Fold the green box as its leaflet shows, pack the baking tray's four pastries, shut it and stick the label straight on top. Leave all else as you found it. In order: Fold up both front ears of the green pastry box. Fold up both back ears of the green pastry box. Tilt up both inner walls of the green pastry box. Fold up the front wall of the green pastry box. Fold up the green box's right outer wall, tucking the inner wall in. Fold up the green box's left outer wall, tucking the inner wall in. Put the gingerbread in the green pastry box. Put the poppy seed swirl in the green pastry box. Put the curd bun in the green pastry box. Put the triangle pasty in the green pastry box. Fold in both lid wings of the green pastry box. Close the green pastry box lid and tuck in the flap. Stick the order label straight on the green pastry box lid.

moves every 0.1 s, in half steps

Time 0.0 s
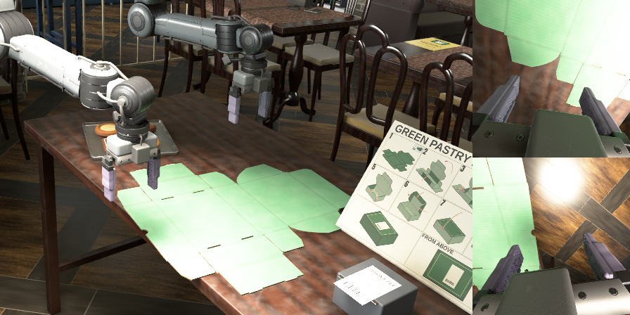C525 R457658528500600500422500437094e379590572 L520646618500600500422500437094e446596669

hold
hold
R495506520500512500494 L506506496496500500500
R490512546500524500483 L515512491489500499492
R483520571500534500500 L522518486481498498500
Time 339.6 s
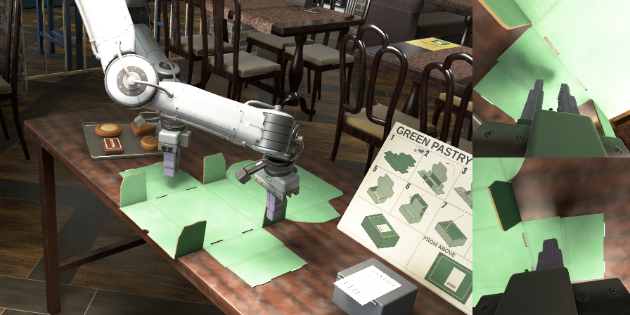C525 R537674537505599514563507422000e460590512 L470682602500600500485500401020e430599678

R517518424489502504500 L443498566500446500490
R516518426489502504500 L443498566500446500500
R517518424489500504500 L445498567501444498490
R516516426489500504500 L444498565501444498500e455466554
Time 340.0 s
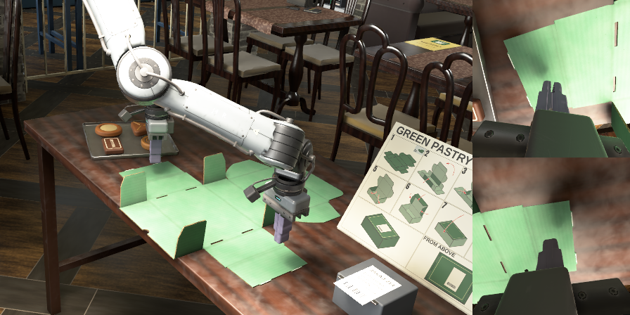C525 R541678520502600506562503422000e466586508 L458682617500600500528500404000e419593691

R516516432490500502500 L446498565500446500500e451464545
R512514446493500501500 L454498556500456500500
R509510462495500502500 L463500542500466500500
R505504480 L481500522500480500500
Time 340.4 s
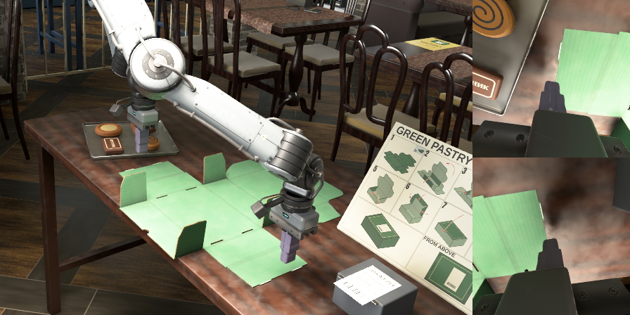C525 R543681507500600501562500421000e472581506 L447681629500600500560500420000e408586699

L494500508
hold
hold
hold
hold
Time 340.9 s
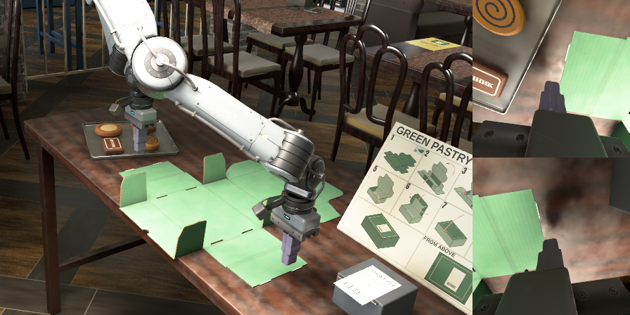C525 R543681507500600500562500421000e472581506 L447681630500600500562500421000e407585699

R502524501 L501524498
R502546501 L501546498
R500548500 L500548500
R500540500 L500540500
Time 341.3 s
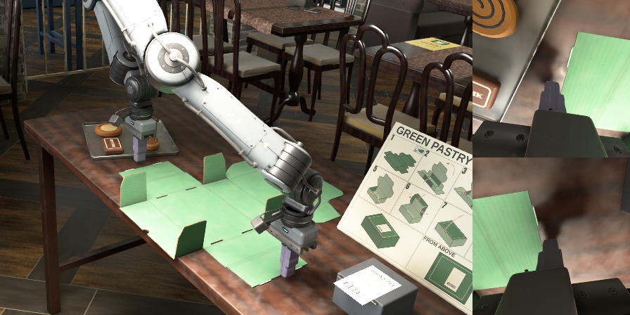C525 R544690507500600500562500421000e477580511 L447690630500600500562500421000e406587695

R498528504 L503528497
R497516505 L504516495
R491508509 L507508490
R487504514 L509502484
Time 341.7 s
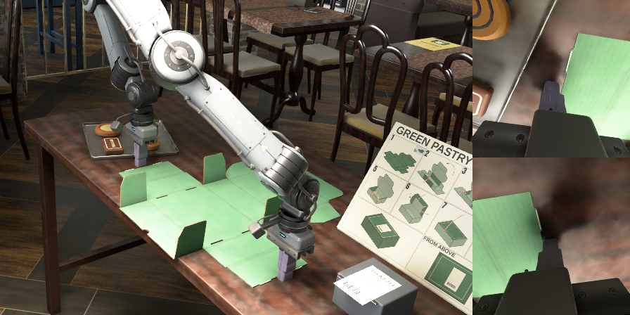C525 R543693509500600500562500421000e479579514 L448693629500600500562501421000e407588692

R489504510 L511502485
L505502494500500500500
hold
hold
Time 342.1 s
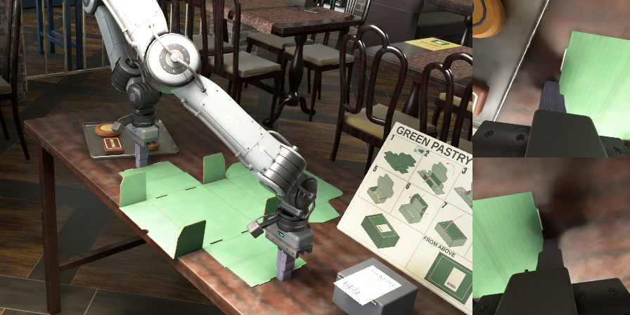C525 R542693509501600499562499421000e477581513 L448693628499600501562501421000e408589691

R495494506 L505494494
R492484507 L505484494
R492474507498500499500 L509472491502500501500
R491470511494500495500 L509464489506500505500
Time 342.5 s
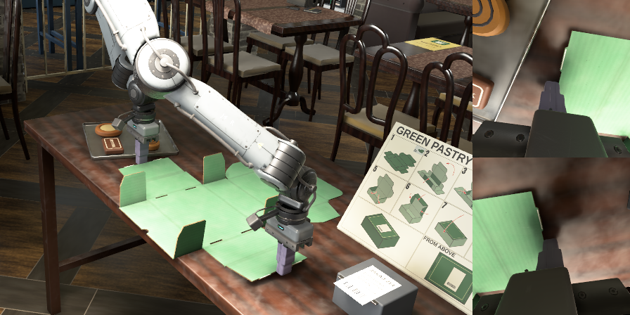C525 R542688509502600497561496421000e472583510 L448689628497600503561504421000e408589692

R486468516492500494500 L514462484508500506500
R485468519492500494500 L515464481508500506500
R484472521493498492500 L519466478508500506500
R480476524493498492500 L520468476506500505500
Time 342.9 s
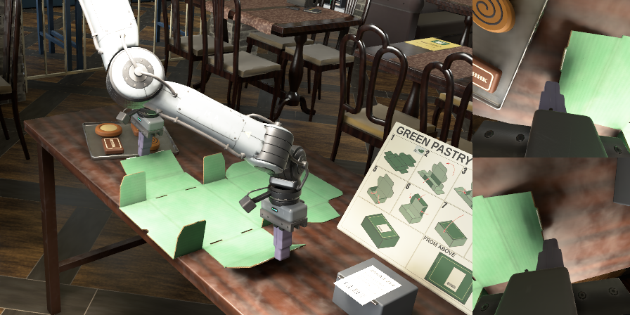C525 R540681512509599488561485422000e461586504 L450681625491599512561515422000e415592691

R479478526494498495500 L522474475506500505500
R481488522496498498500 L519484478
R502518496506498505500 L499512502492500494500
R523546469517500512500e557488529 L478542529483500485500
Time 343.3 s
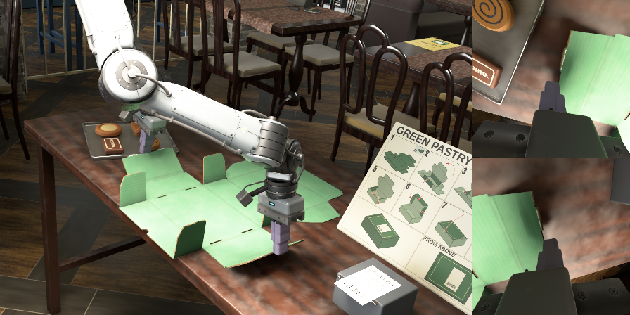C525 R540681511509599488561485422000e458587503 L451681625491599512561515422000e418593690

R527556466519500515500e577480544 L473554536481500485500e428464527
R519552478517500512500e578474545 L479552526483500488500
R511544490513500510500e569472542 L492546514487500490500
R495526506508500506500e525494527 L503528495492500494500
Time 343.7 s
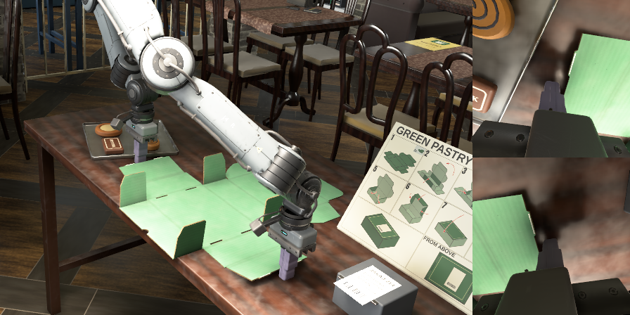C525 R543692507500600500561500421000e475582512 L447692630499600501561501421000e407588693

R484506521 L513506482497500497500
R482488516501500503500 L513486482497500497500
R488472512503500503500 L511470485
R485462519505498504500 L517458482495498496500
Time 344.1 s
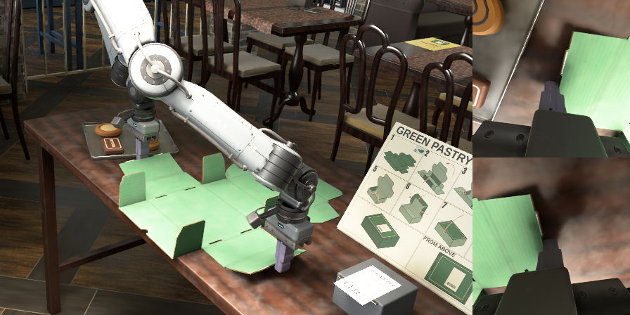C525 R541687511499600502561502421000e470585512 L449688626501600499561499421000e407588693

R479456526506498505500 L523452473492498494500
R470456537508500506500 L529452465490500493500
R464460545510500507500 L537456458493500492500
R456470552510498507500 L544466448493500492500
